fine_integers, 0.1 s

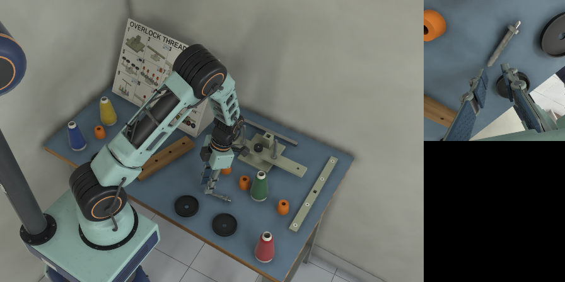R 395 -48 817, -20 15 -97, -60 -80 1, 28. Base. Camera -353 -582 2083, 54 37 -75, 56 -83 -1
39458,-4845,81660,-28866,9677,3713,2766,0,0,0

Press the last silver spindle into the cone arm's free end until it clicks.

39319,-5008,81753,-30076,4541,5575,2764,5,0,0
